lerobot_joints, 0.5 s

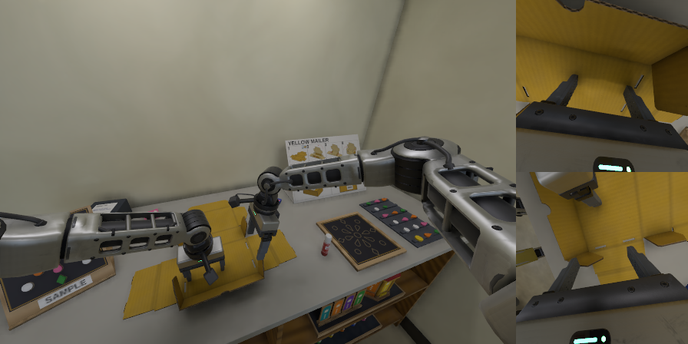R joints 96 39 -112 94 -77 62 -40, 465 -138 868, -2 22 -97, 100 -1 -2, 87. L joints 88 10 -115 82 83 -62 77, 471 15 796, 15 0 -99, -1 100 0, 84. Torso joints 389. Base. Camera 122 -29 1291, 84 -29 -46, -32 -95 0
{"right_j1.pos": 95.5, "right_j2.pos": 38.7, "right_j3.pos": -111.7, "right_j4.pos": 93.7, "right_j5.pos": -76.9, "right_j6.pos": 62.0, "right_j7.pos": -39.7, "right_grip.pos": 79, "left_j1.pos": 88.2, "left_j2.pos": 9.8, "left_j3.pos": -115.4, "left_j4.pos": 82.2, "left_j5.pos": 82.9, "left_j6.pos": -62.2, "left_j7.pos": 76.8, "left_grip.pos": 76, "t1.pos": 389.2, "forward.pos": 0.0, "left.pos": 0.0, "turn_left.pos": 0.0}

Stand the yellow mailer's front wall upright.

{"right_j1.pos": 91.8, "right_j2.pos": 33.9, "right_j3.pos": -110.3, "right_j4.pos": 82.0, "right_j5.pos": -75.8, "right_j6.pos": 61.9, "right_j7.pos": -46.4, "right_grip.pos": 78, "left_j1.pos": 88.6, "left_j2.pos": 9.7, "left_j3.pos": -116.3, "left_j4.pos": 83.8, "left_j5.pos": 81.0, "left_j6.pos": -62.3, "left_j7.pos": 79.0, "left_grip.pos": 77, "t1.pos": 387.4, "forward.pos": -0.1, "left.pos": 0.0, "turn_left.pos": 0.0}
